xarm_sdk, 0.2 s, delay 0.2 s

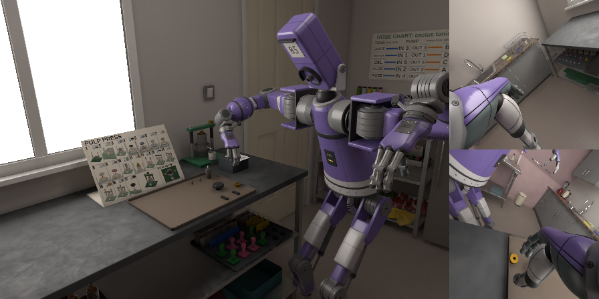R 272 -376 113, 0 0 -100, 20 98 0, 44, tips 15 17 124, 24 76 126, 6 77 125, -10 40 66. L 329 452 322, 0 0 -100, -100 -9 0, 96, tips 15 12 123, 21 -106 124, 4 -106 125, -13 -107 122. Base. Camera 980 881 611, -44 -85 -29, -88 47 -3
right.set_servo_cartesian([272.3, -376.4, 112.8, -179.7, 0.0, 168.5])
right.set_gripper_position(393)
right.move_thumb(15.1, 17.1, 124.3)
right.move_index(24.2, 76.4, 125.9)
right.move_middle(6.4, 76.5, 125.5)
right.move_ring(-10.3, 40.2, 65.8)
left.set_servo_cartesian([328.9, 452.4, 321.5, 180.0, 0.0, -85.1])
left.set_gripper_position(850)
left.move_thumb(15.1, 12.0, 123.1)
left.move_index(21.1, -105.7, 124.2)
left.move_middle(4.0, -106.2, 125.3)
left.move_ring(-12.5, -106.9, 121.5)
base.move(0.0, 0.0, 0.0)

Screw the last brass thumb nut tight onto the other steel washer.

right.set_servo_cartesian([280.7, -338.9, 84.4, -180.1, 0.3, 184.0])
right.set_gripper_position(392)
right.move_thumb(14.8, 17.3, 125.0)
right.move_index(24.2, 76.6, 125.9)
right.move_middle(6.4, 76.6, 125.4)
right.move_ring(-10.3, 40.2, 65.9)
